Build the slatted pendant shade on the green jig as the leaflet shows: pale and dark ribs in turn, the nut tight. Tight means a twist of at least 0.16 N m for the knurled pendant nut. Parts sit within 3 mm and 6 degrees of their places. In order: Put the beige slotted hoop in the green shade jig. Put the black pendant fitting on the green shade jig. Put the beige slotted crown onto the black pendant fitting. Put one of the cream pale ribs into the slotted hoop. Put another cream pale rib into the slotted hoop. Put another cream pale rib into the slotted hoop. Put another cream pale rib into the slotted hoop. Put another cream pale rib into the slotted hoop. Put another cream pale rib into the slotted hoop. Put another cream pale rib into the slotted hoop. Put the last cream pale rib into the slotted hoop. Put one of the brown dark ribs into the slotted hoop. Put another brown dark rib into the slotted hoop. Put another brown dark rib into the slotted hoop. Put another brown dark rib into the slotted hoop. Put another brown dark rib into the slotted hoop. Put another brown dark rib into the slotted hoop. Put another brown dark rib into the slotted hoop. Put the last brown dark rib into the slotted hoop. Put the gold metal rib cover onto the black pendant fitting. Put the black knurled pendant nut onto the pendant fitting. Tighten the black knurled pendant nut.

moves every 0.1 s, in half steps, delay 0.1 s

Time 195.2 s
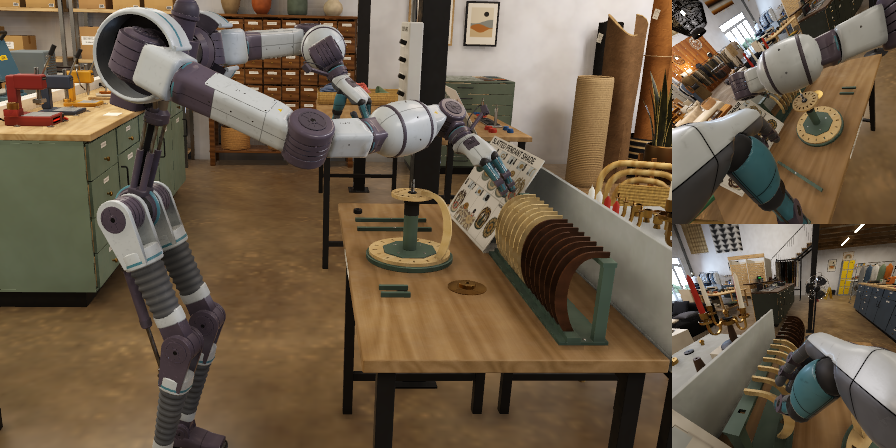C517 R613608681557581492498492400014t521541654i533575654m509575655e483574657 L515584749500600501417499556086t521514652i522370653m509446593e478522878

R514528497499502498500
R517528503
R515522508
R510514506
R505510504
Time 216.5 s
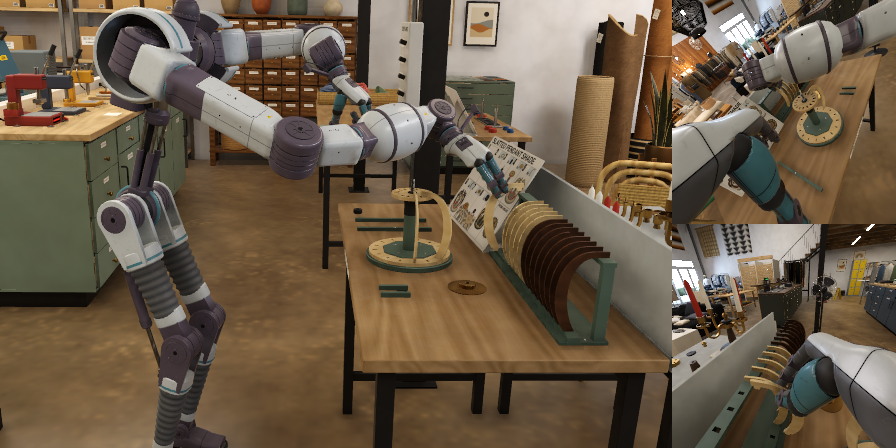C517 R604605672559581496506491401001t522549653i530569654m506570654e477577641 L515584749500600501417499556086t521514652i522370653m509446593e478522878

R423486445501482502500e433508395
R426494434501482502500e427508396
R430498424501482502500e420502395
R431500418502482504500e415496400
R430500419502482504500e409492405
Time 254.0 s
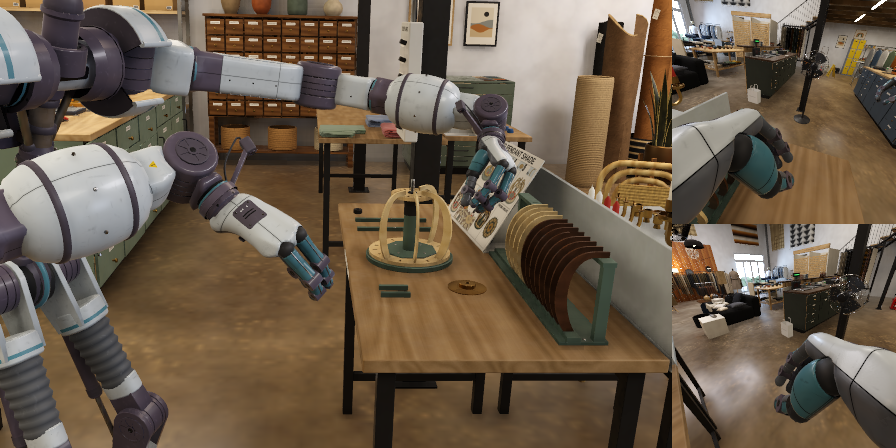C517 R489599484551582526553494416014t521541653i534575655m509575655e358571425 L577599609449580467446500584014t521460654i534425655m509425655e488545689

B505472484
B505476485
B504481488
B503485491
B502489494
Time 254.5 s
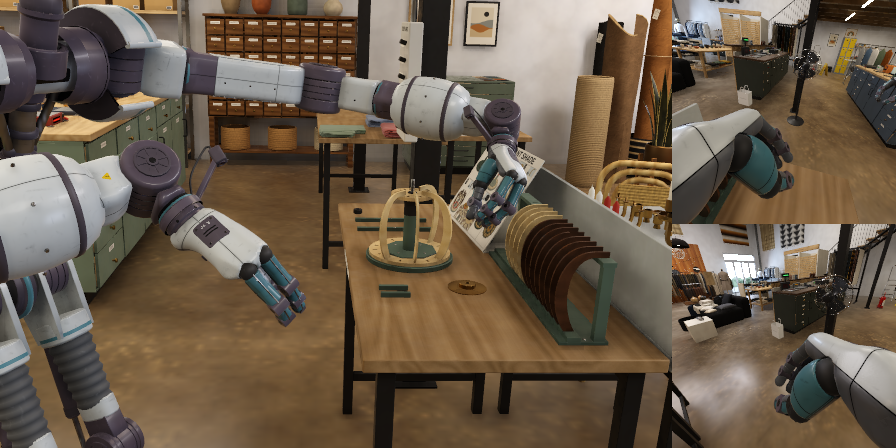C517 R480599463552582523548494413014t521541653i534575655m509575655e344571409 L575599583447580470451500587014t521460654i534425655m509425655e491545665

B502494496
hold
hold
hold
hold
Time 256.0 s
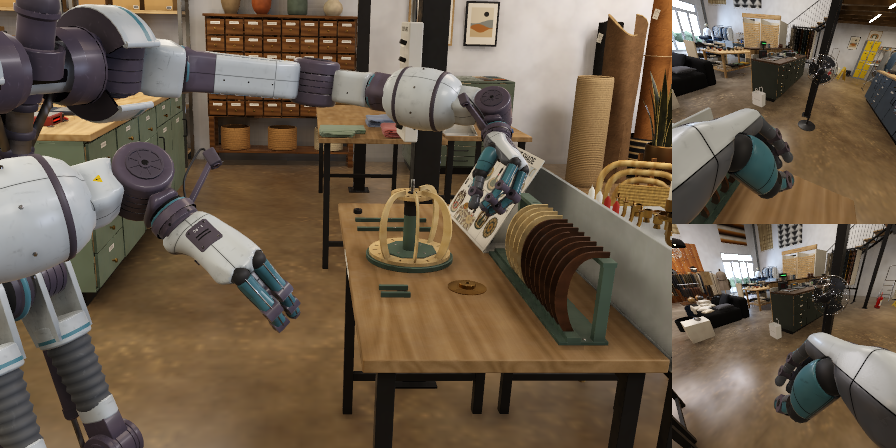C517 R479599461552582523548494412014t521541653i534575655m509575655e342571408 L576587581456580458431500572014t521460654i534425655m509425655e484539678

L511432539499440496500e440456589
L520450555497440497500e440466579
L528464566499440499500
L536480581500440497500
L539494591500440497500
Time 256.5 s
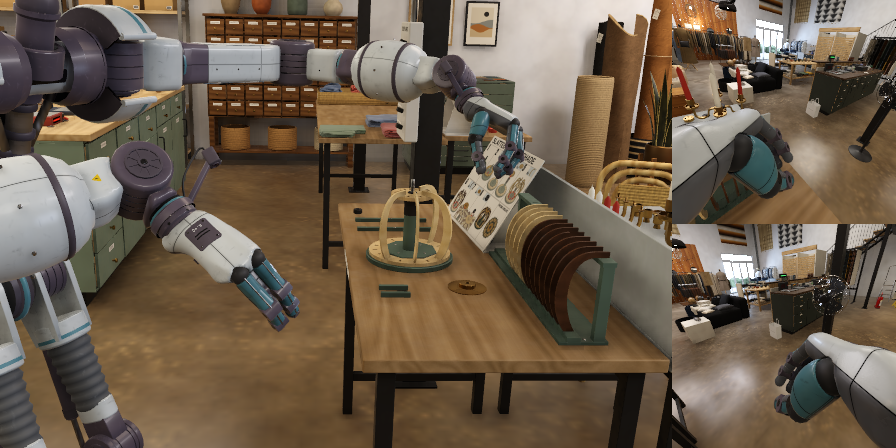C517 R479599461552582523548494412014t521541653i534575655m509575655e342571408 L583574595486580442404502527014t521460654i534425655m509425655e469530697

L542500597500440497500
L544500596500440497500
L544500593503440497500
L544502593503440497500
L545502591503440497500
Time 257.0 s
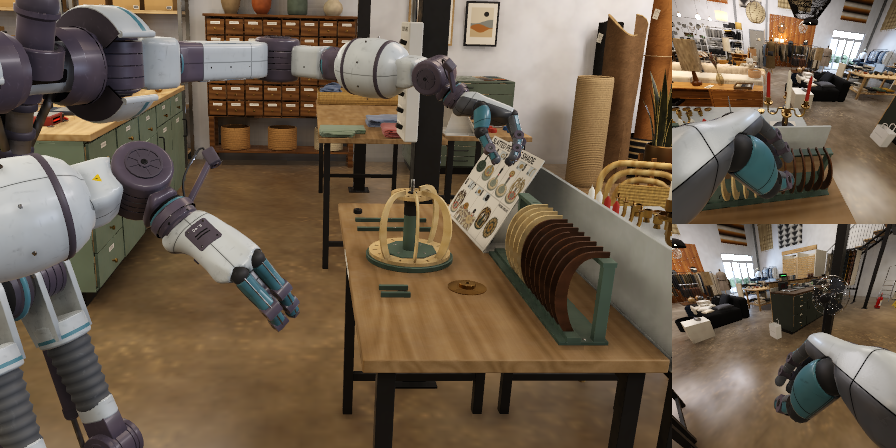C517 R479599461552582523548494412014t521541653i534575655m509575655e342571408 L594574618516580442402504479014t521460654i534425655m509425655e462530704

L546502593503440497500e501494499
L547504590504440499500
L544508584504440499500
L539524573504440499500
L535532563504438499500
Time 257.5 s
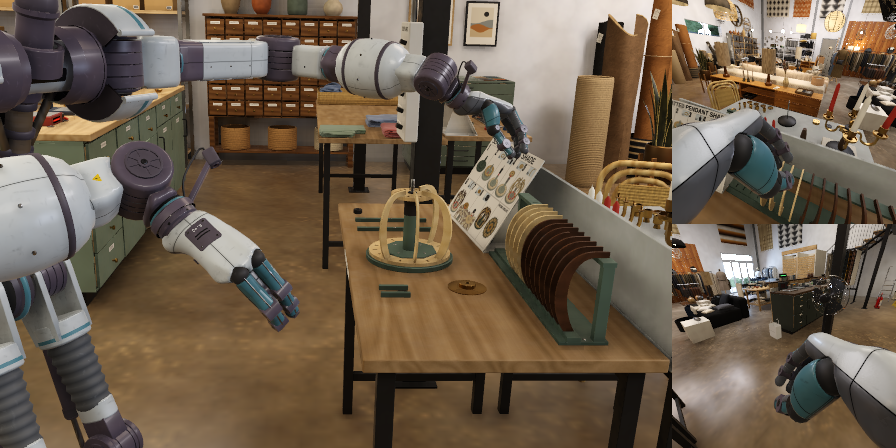C517 R479599461552582523548494412014t521541653i534575655m509575655e342571408 L607576643545580461430505428014t521460654i534425655m509425655e463530702

L529546552506438500500
L524558541506438500500e555508445
L519574526506438500500e564512431
L513582515506440500500
L507592505506442503500
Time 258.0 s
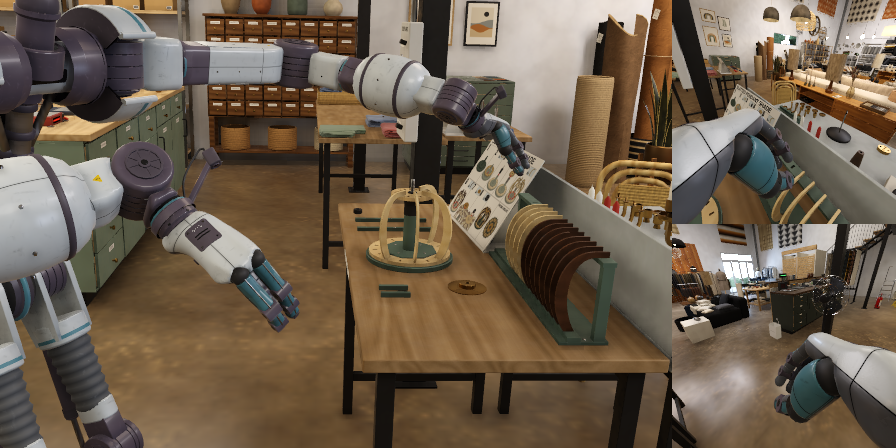C517 R479599461552582523548494412014t521541653i534575655m509575655e343571408 L613589654558581489472506404014t521460654i534425655m509425655e474532692

L503592500506446503500
L502574496504458502500
L500548497504472502500
L497522500e519506467
L497508500501494501500
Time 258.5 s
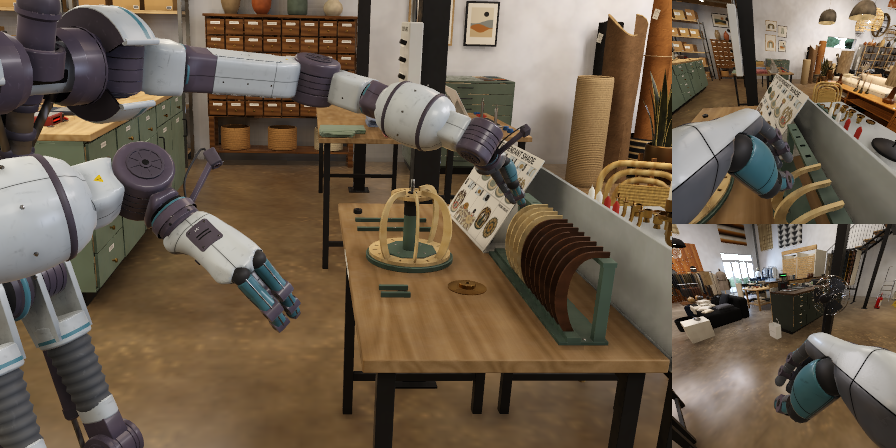C517 R479599461552582523548494412014t521541653i534575655m509575655e343571408 L614608655557581512508509401014t521460654i534425655m509425655e487540672

hold
hold
hold
hold
hold
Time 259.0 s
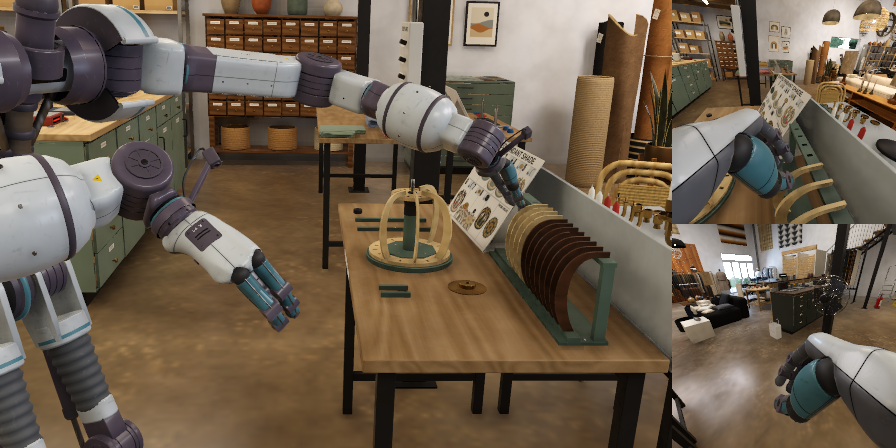C517 R479599461552582523548494412014t521541653i534575655m509575655e342571408 L614608655557581512509509401014t521460654i534425655m509425655e487540671

hold
L503504500
L506510500
L510520502500500497500
L514524504
L514524506
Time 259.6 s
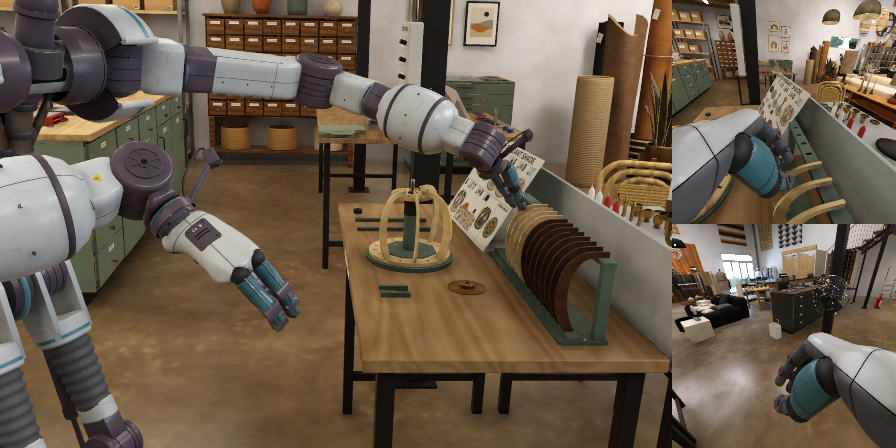C517 R479599461552582523548494412014t521541653i534575655m509575655e342571408 L615610655557581513510509401014t521460654i534425655m509425655e488542669

L514518506
L508512509
L505508506
hold
hold
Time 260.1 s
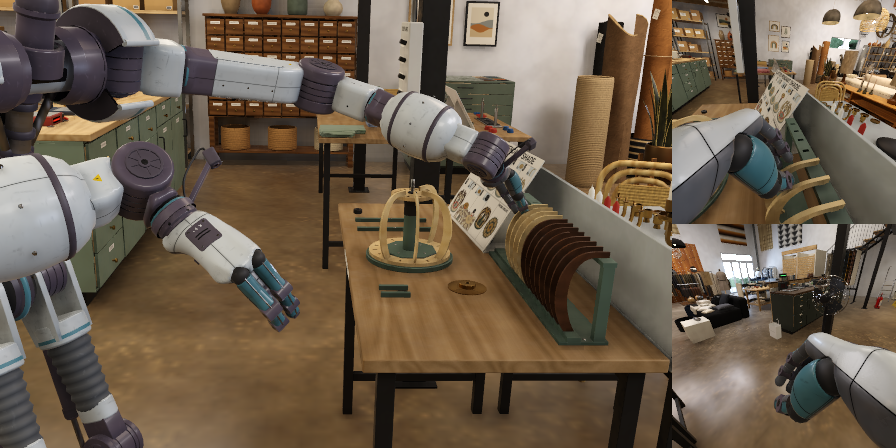C517 R479599461552582523548494412014t521541653i534575655m509575655e342571408 L618614657558581513510509401014t521460654i534425655m509425655e489543667

hold
Lt501493499i498504500m498505499
hold
Lt501493499i498505499m499505499
Lt501495500i498506498m499505499
Lt500493499i498506498m499505498
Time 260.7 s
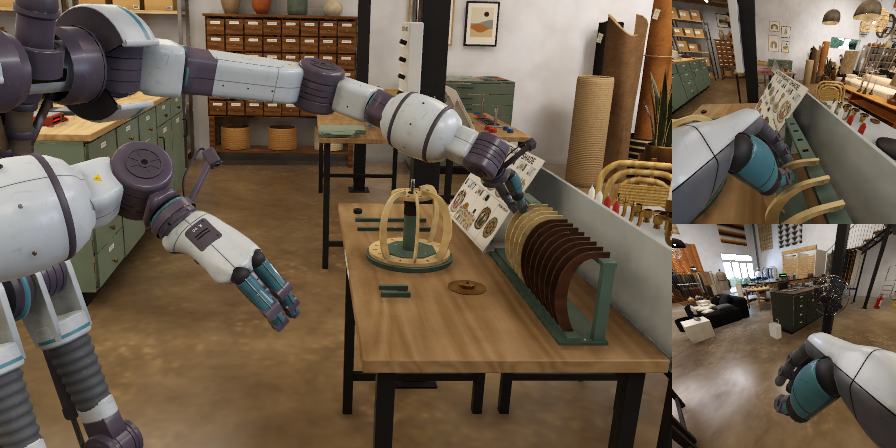C517 R479599461552582523548494412014t521541653i534575655m509575655e342571408 L618614657558581513509509401003t522453653i531430655m507429654e489543667

Lt500492498i498506498m499506498
Lt500490498m499506498
Lt501488496i499506498m500506497
Li500506498m500507496
Lt501488496i501506498
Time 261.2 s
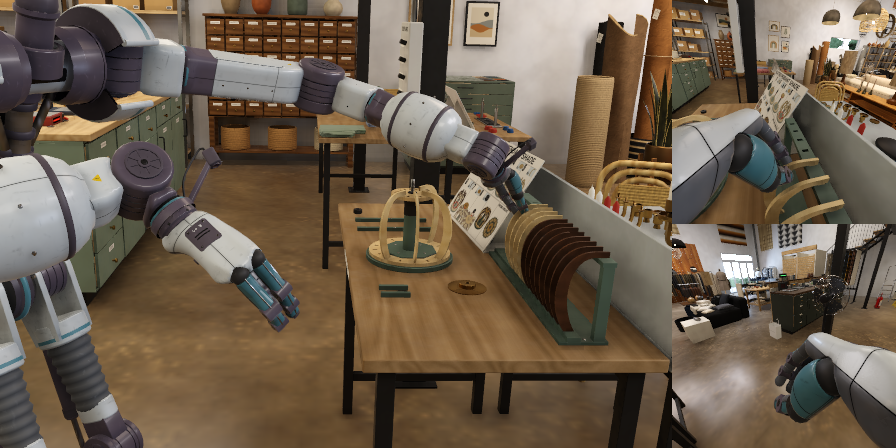C517 R479599461552582523548494412014t521541653i534575655m509575655e342571408 L618614657558581512509509401000t521453653i529432654m505432653e489543667

hold
hold
L499498501
L499496501
L499490501
L499482501
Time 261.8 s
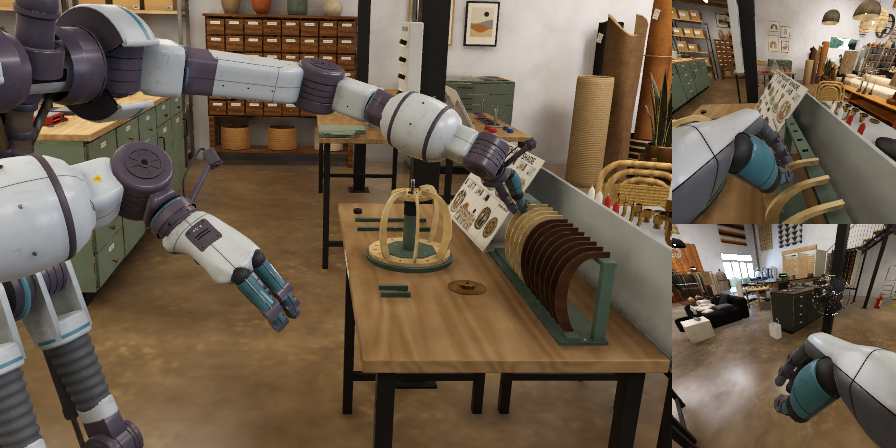C517 R479599461552582523548494412014t521541653i534575655m509575655e342571408 L618614657558581512509509401000t521453653i530432654m505432653e489543668

L499478501
L499480501
L500486500
L501492499
hold
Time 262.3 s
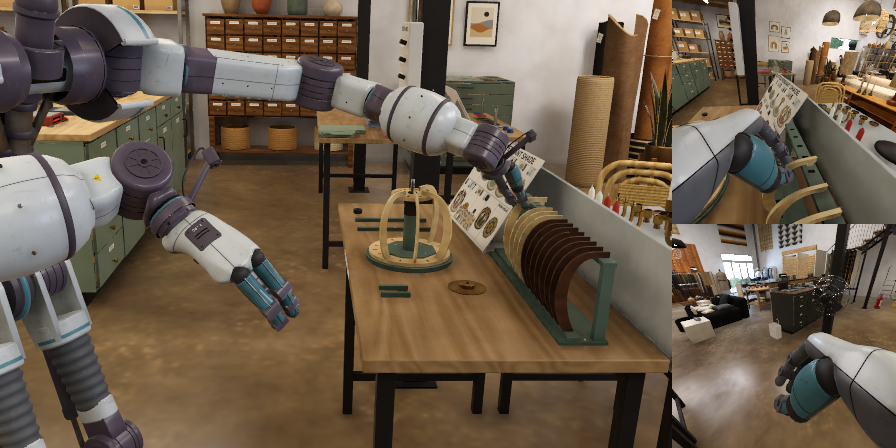C517 R479599461552582523548494412014t521541653i534575655m509575655e342571408 L618609657558581512509509401000t522453653i530432654m505433653e488542669

hold
hold
L484492501500506500500
L464486503500516500500e470480559
L440478511500526500500e443472595
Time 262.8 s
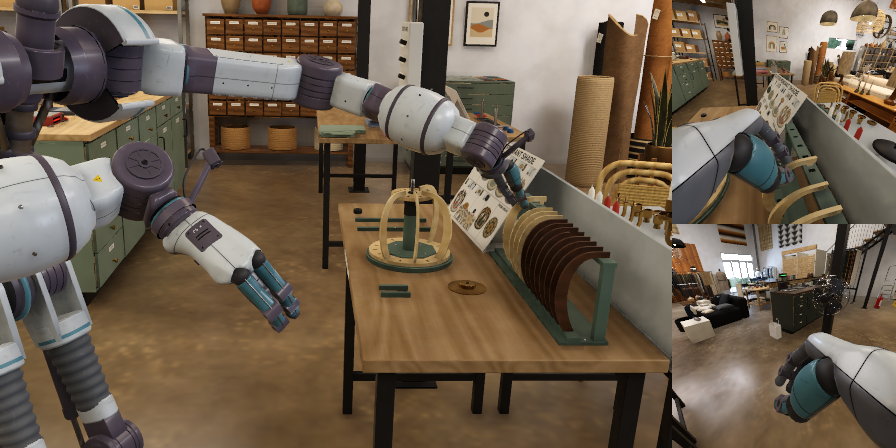C517 R479599461552582523548494412014t521541653i534575655m509575655e342571408 L615608657558581510504509401000t522453653i530432654m505433653e486540674

L424474520499536499500e421472618
L429472538497540500500
L441482554499542501500
L461486573497542500500
L476494589497544500500
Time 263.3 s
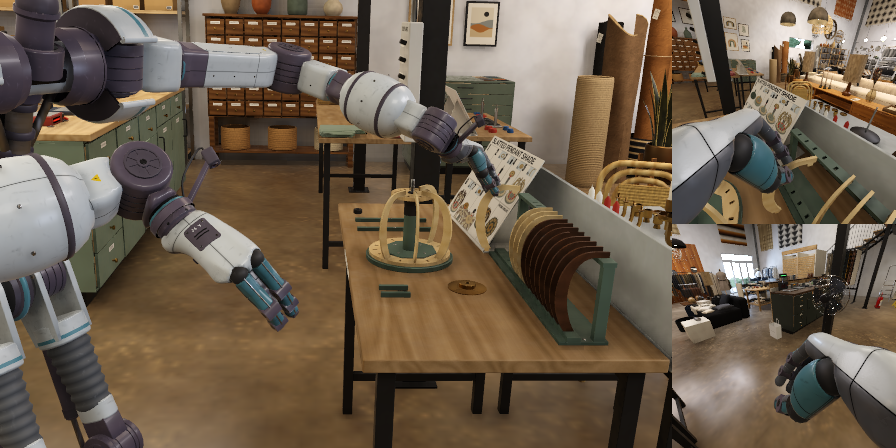C517 R479599461552582523548494412014t521541653i534575655m509575655e342571408 L600602665559581492474509404000t522453653i530432654m505433653e468535698

L491500606497544500500
L496500614497542500500
L499500617497542500500
L497500613497542500500
L491500594499536499500
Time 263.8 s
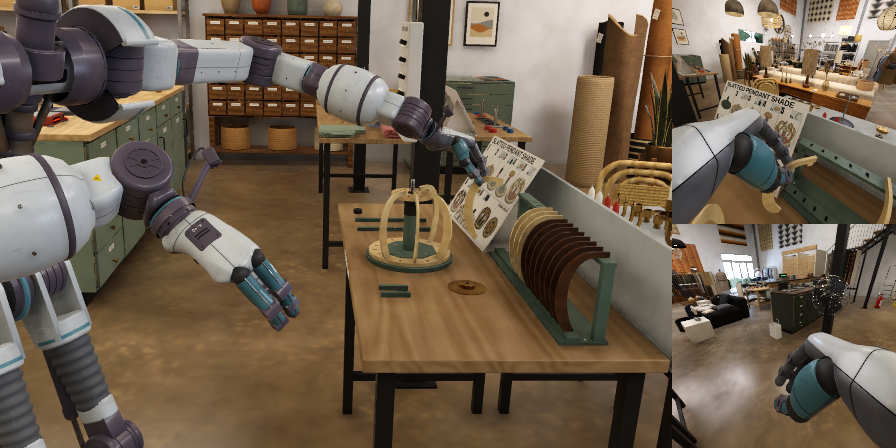C517 R479599461552582523548494412014t521541653i534575655m509575655e342571408 L597603694549581468437507422000t522453653i530432654m505433653e445532716

L487498574497530497500
L483498561499528499500
L479498554499526499500
L478498547499522499500
Re500498500 L475500541499520499500e480504510
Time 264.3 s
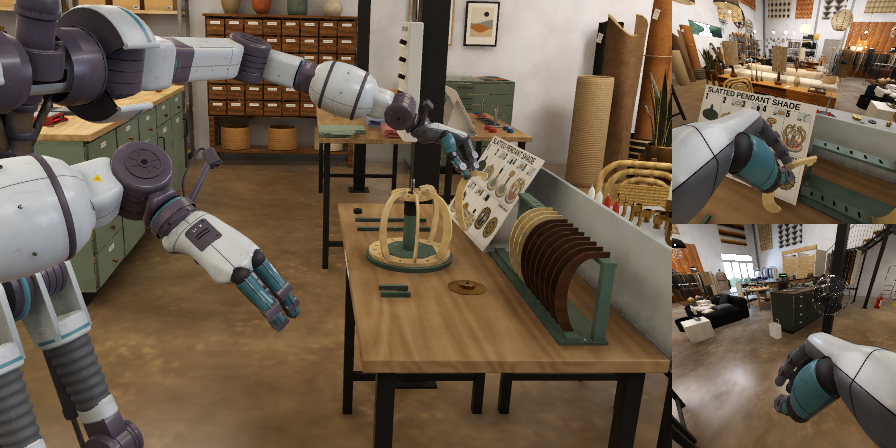C517 R479599461552582523548494412014t521541653i534575655m509575655e342571408 L593603708541580457421507439000t522453653i530432654m505433653e440530719

L473500538500522500500e481508509
L464498538500524500500e475510514
Re500504500 L456502535499526501500e471512513
L450498529497528500500
L432496526499534499500
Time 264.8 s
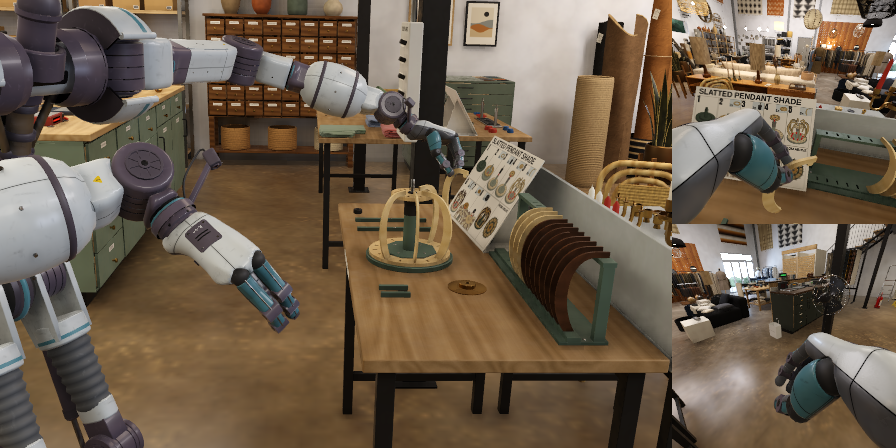C517 R479598461552582523548494412014t521541653i534575655m509575655e343571408 L582602718530580448409507459000t522453653i530432654m505433653e432533723

L411504524500538500500
L401502519499540501500
L405500511499538501500e450528519
L420504495499532501500e453530513
L439510477497526503500
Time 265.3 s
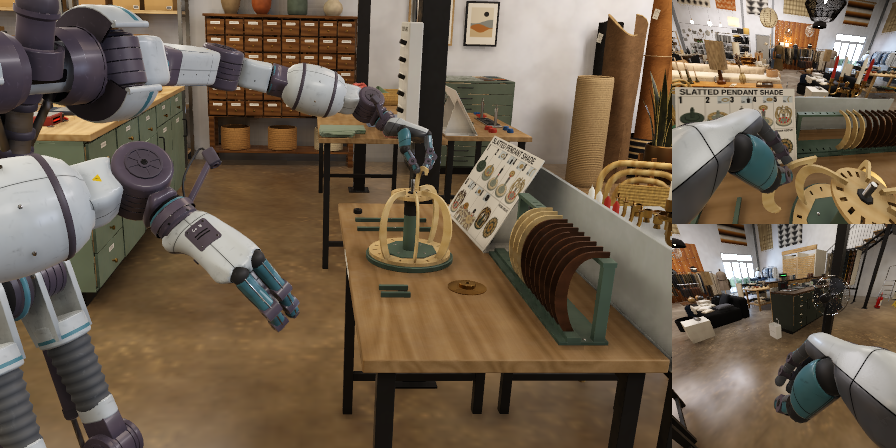C517 R479598461553582523548494412014t521541653i534575655m509575655e342571408 L558603721513580442401508489000t522453653i530432654m505433653e418539728

L461522457498518504500
L480516445499512501500
L491516449
L496512463
L500506479
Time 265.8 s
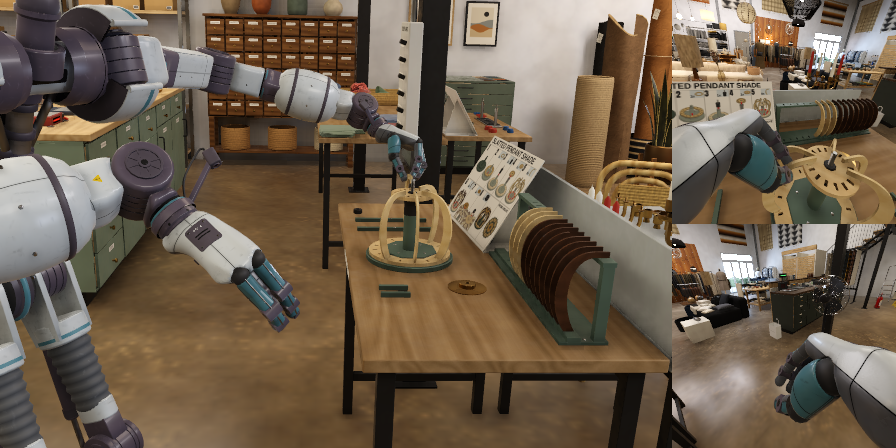C517 R479599461552582523548494412014t521541653i534575655m509575655e342571408 L552607710506580440400506498000t522453653i530432654m505433653e415540729

hold
hold
hold
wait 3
L501502501
L500504503500502500500
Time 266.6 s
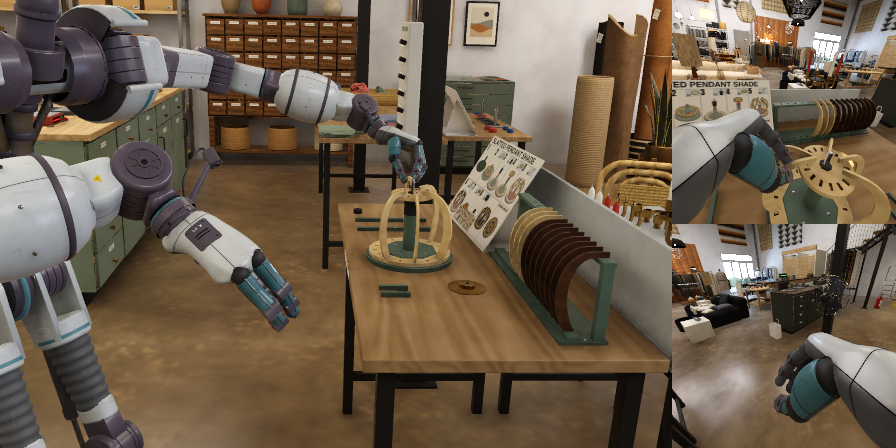C517 R479599461552582523548494412014t521541653i534575655m509575655e342571408 L552608709506580440400506498000t522453653i530432654m505433653e415540729

L500508503499506501500
L503510503499506501500
L504508502
hold
L497502500
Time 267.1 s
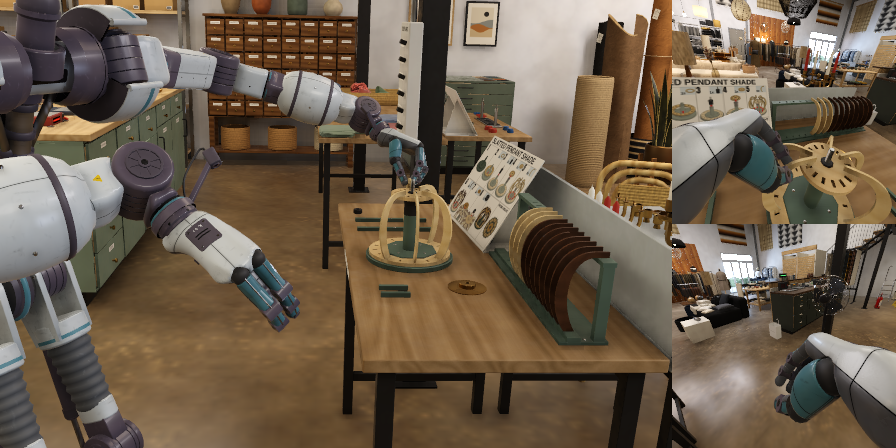C517 R479599461552582523548494412014t521541653i534575655m509575655e342571408 L553609709504579439400506502000t522453653i530432654m505433653e417540728

hold
L499500501
hold
hold
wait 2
L500502500
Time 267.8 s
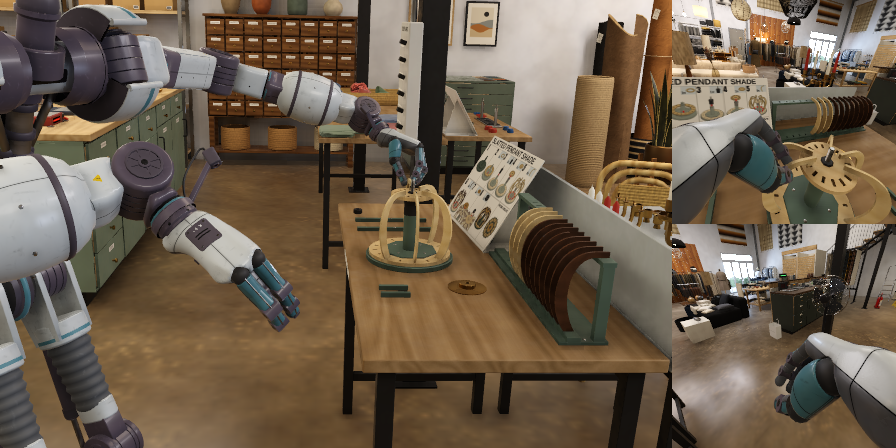C517 R479599461552582523548494412014t521541653i534575655m509575655e342571408 L552610710504579439400506502000t522453653i530432654m505433653e417540728

hold
L500504500
hold
L500504500
hold
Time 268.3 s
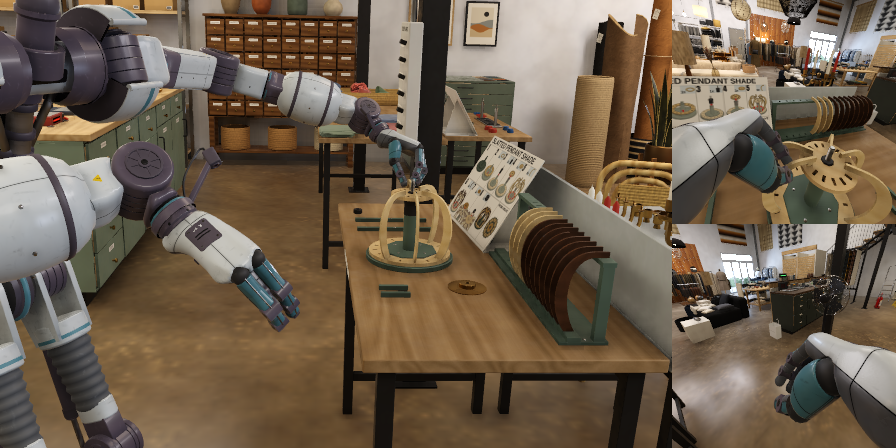C517 R479599461552582523548494412014t521541653i534575655m509575655e342571408 L552610710504579439400506502000t522453653i530432654m505433653e417540728

L500504500
hold
L500504500
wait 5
L500502500
L500500500
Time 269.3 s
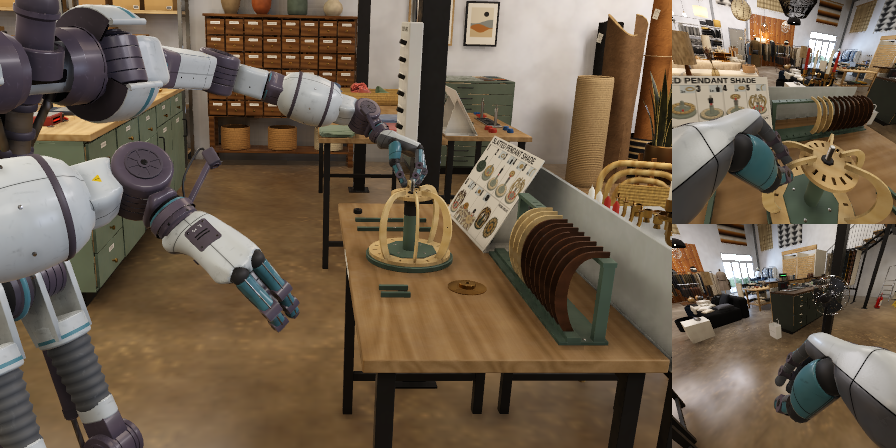C517 R479599461552582523548494412014t521541653i534575655m509575655e342571408 L552611710504579439400506502000t522453653i530432654m505433652e418540728

L500496500
hold
L500496500
hold
L500498500
hold
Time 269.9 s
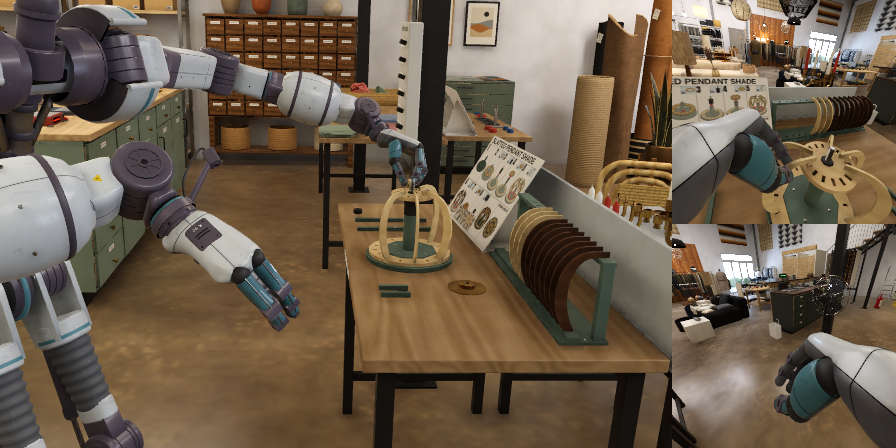C517 R479599461552582523548494412014t521541653i534575655m509575655e342571408 L552610710504579439400506502000t522453653i530432654m505433652e417540728

hold
hold
hold
hold
hold
hold
L500500500499500501500
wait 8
L500502500
L500504500
hold
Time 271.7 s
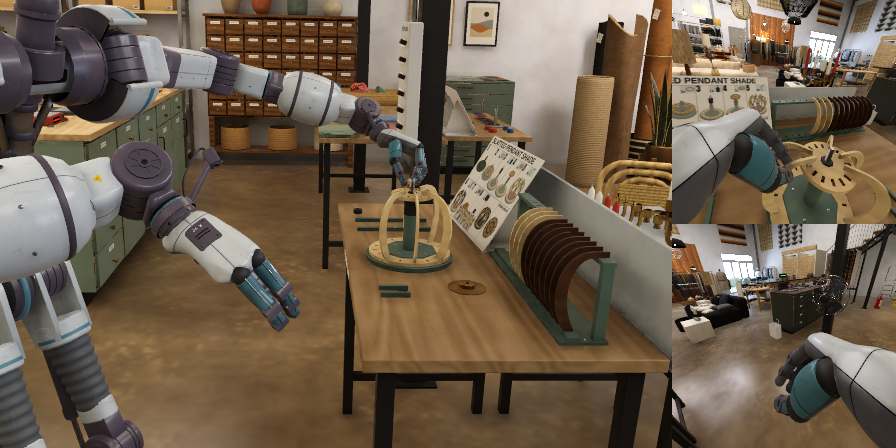C517 R479599461552582523548494412014t521541653i534575655m509575655e342571408 L552610710503579439400505502000t522453653i530432654m505433652e418540728

L500502500
L500504500
hold
L500504500
hold
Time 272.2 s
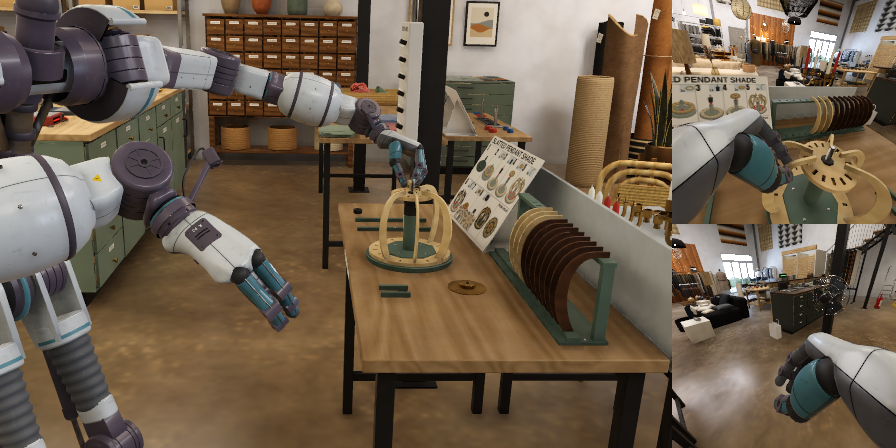C517 R479599461552582523548494412014t521541653i534575655m509575655e342571408 L552611709503579439400505502000t522453653i530432654m505433652e418540728

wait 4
L500502500
L500500500
L500496500
hold
L500496500
hold
L500498500
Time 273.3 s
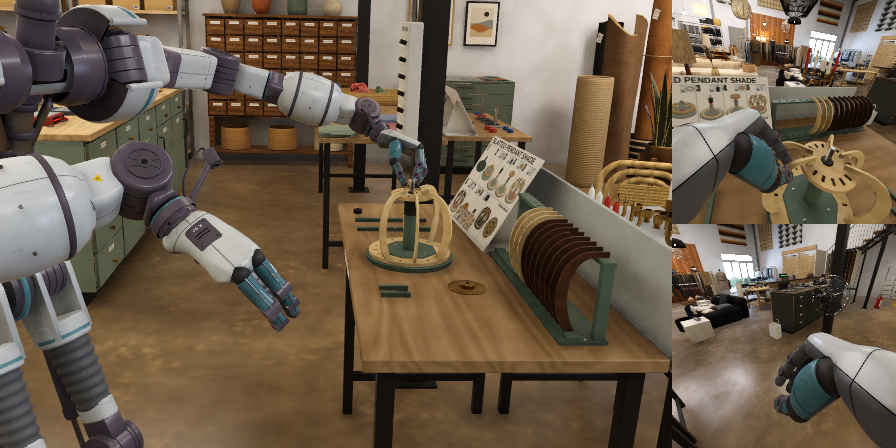C517 R479599461552582523548494412014t521541653i534575655m509575655e342571408 L552610710503579439400505502000t522453653i530432654m505433652e418540728

hold
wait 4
L500502500
hold
L500504500
L500504500
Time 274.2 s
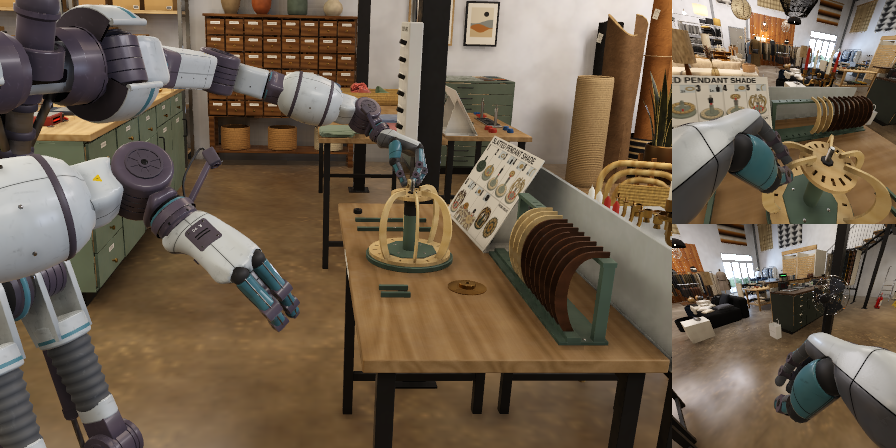C517 R479599461552582523548494412014t521541653i534575655m509575655e342571408 L552610710503579439400505502000t522453653i530432654m505433652e418540728

L500504500
L500502500
L500504500
L500506500
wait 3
L500504500
L500502500
L500500500
L500496500
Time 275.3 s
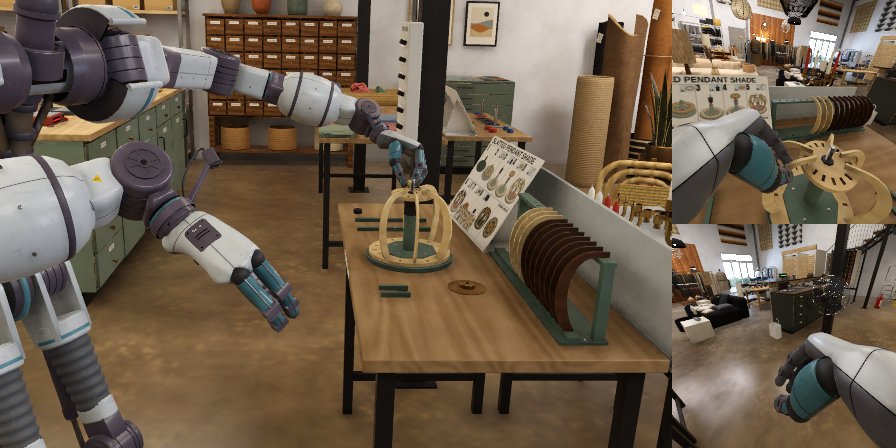C517 R479599461552582523548494412014t521541653i534575655m509575655e342571408 L552611710503579439400505502000t522453654i530432654m505433652e418540728

hold
L500496500
hold
hold
hold
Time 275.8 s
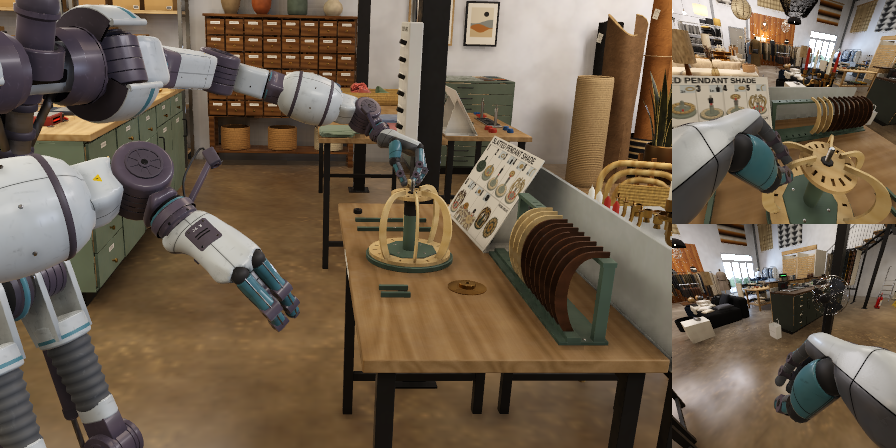C517 R479599461552582523548494412014t521541653i534575655m509575655e342571408 L552610710503579439400505502000t522453654i530432654m505433652e418540728

hold
hold
hold
hold
hold
L500500500500502500500
L501500499
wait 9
L500502500
hold
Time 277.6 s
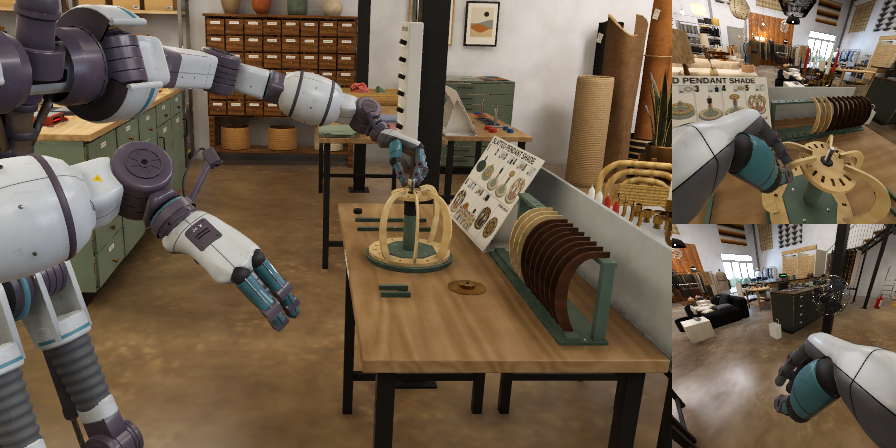C517 R479599461552582523548494412014t521541653i534575655m509575655e342571408 L553610709503579439400505502000t522453654i530432654m505433652e418540728

L500502500
L500502500
L500504500
hold
L500502500
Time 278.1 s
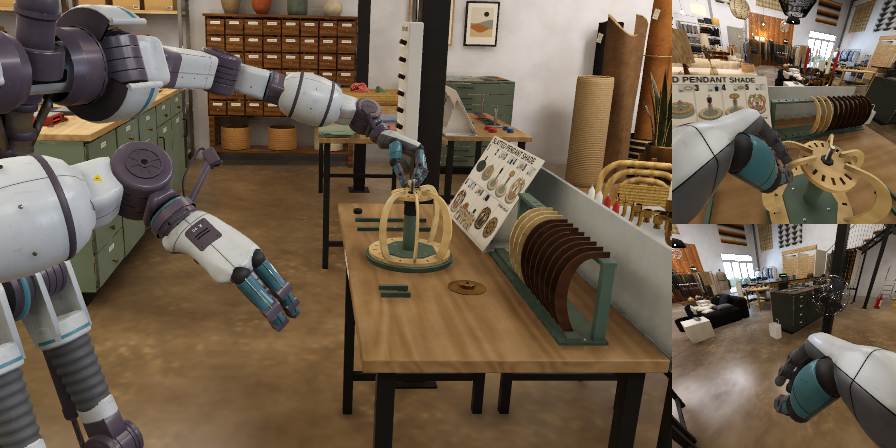C517 R479599461552582523548494412014t521541653i534575655m509575655e342571408 L553611709503579439400505502000t522453654i530432654m505433652e418540728

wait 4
L500500500
L500498500
L500494500
hold
L500496500
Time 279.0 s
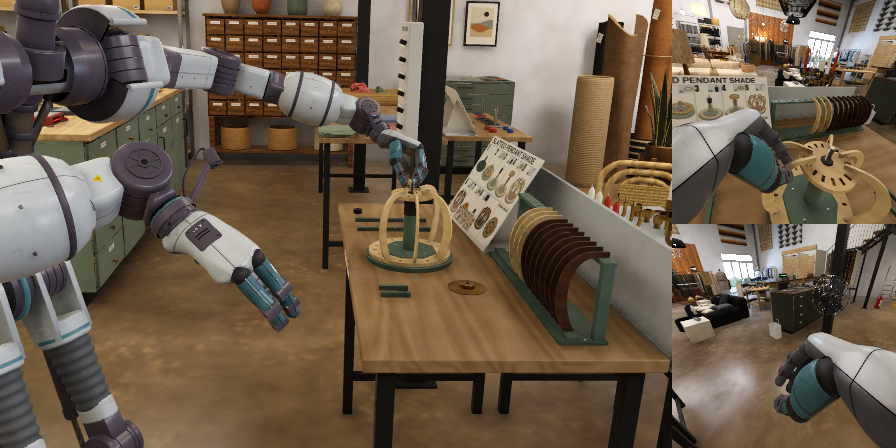C517 R479599461552582523548494412014t521541653i534575655m509575655e342571408 L553610709503579439400505502000t522453654i530432654m505433652e418540728

L500498500
hold
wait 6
L500500500500502500500
hold
L499500501
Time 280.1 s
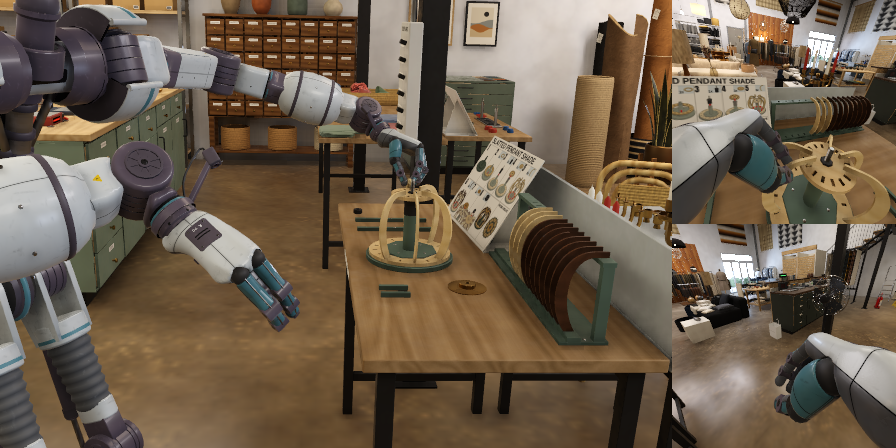C517 R479599461552582523548494412014t521541653i534575655m509575655e342571408 L553610709502579439400505503000t522453654i530432654m505433652e418540728

hold
hold
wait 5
L501500499
L503500500499502501500
hold
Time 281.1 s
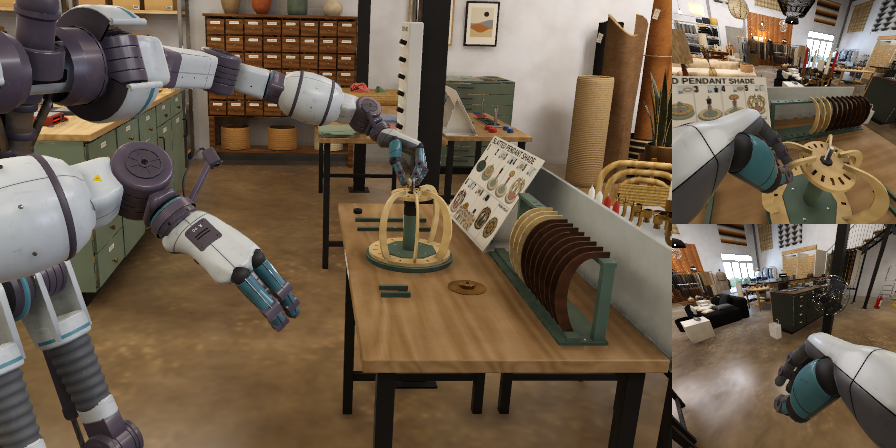C517 R479599461552582523548494412014t521541653i534575655m509575655e342571408 L552610709502579439400505503000t522453654i530432654m505433652e419540727

hold
hold
hold
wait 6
L501502499
L501504499
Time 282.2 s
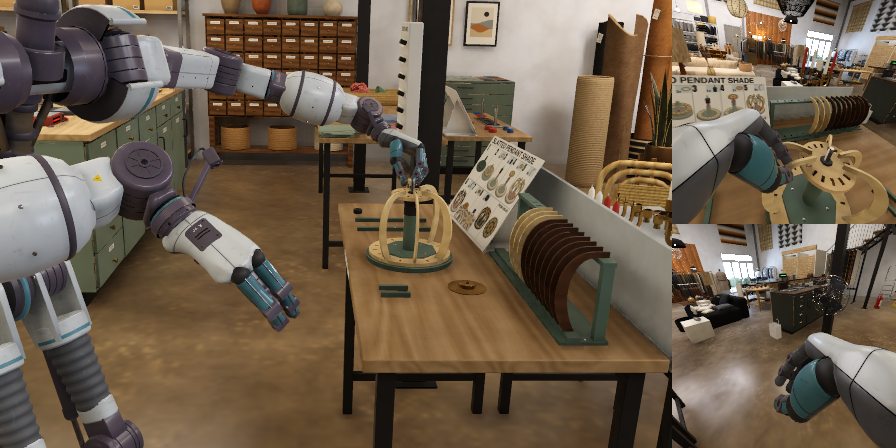C517 R479599461552582523548494412014t521541653i534575655m509575655e342571408 L553610710501579438400505504000t522453654i530432654m505433652e419540727

L500504500
L500504500
L500504500
L500504500
hold
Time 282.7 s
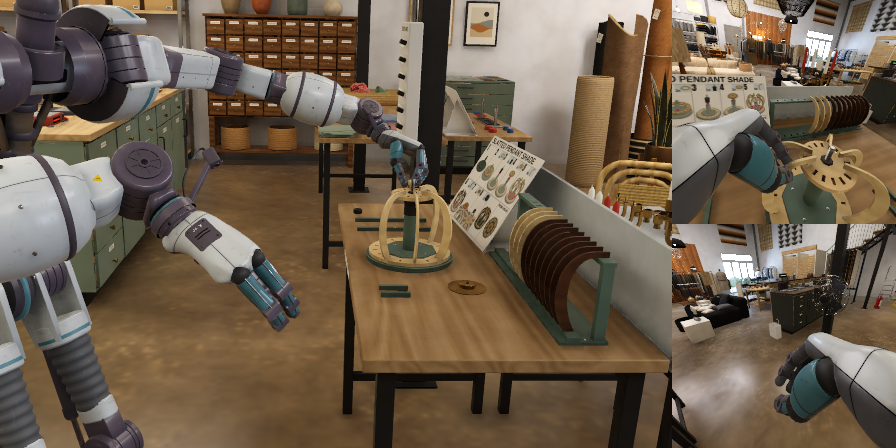C517 R479599461552582523548494412014t521541653i534575655m509575655e342571408 L553611709501579438400505504000t522453654i530432654m505433652e420540727

L500504500
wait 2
L500502500
L500500500
L500498500
L500496500
L500494500
L500494500
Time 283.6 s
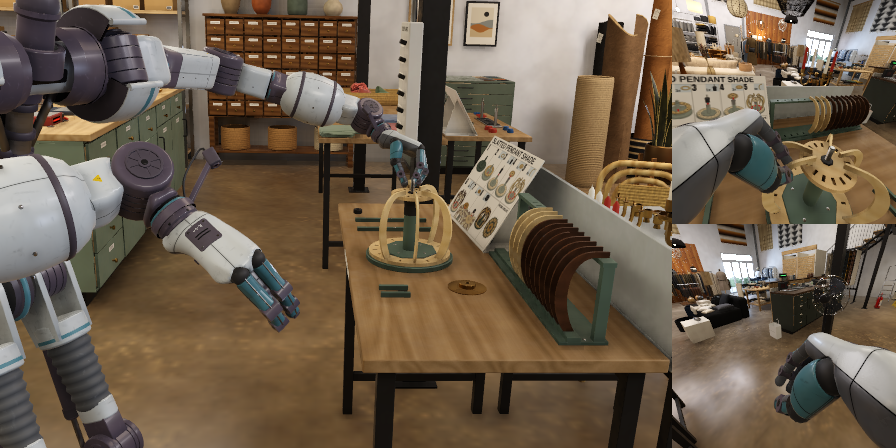C517 R479599461552582523548494412014t521541653i534575655m509575655e342571408 L553610710501579438400505504000t522453654i530432654m505433652e420540727

hold
hold
hold
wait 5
L500500500500502500500
hold
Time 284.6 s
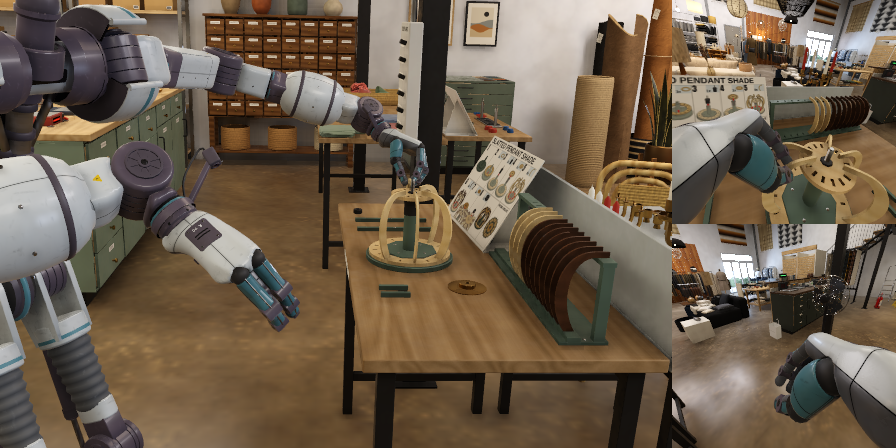C517 R479599461552582523548494412014t521541653i534575655m509575655e342571408 L553610710501579438400505505000t522453654i530432654m505433652e420540727

hold
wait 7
L500502500
hold
L500504500
L500504500
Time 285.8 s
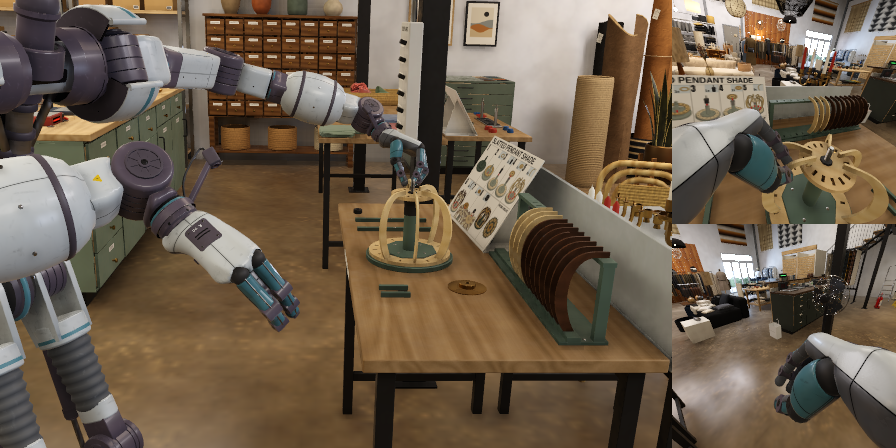C517 R479599461552582523548494412014t521541653i534575655m509575655e342571408 L553610710501579438400505505000t522453654i530432654m505433652e420540727

L500504500
L500504500
hold
L500502500
L500502500
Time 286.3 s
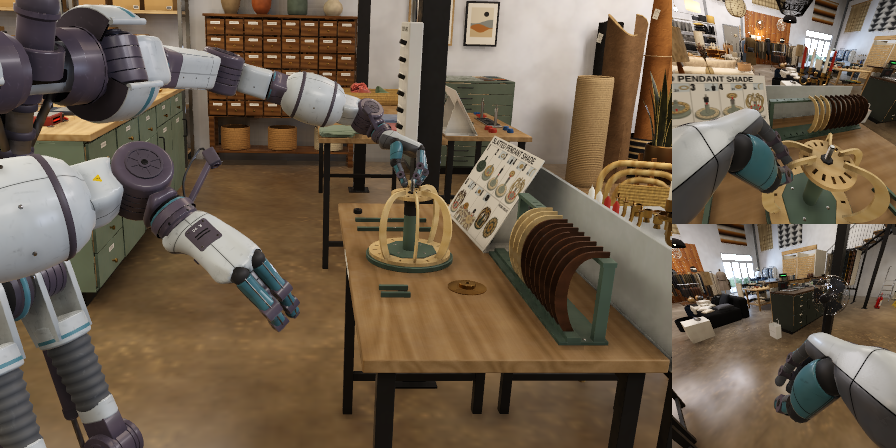C517 R479599461552582523548494412014t521541653i534575655m509575655e342571408 L553611710501579438400505505000t522453654i530432654m505433652e420540727

hold
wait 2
L500502500
L500506500
L500506500
L500506500
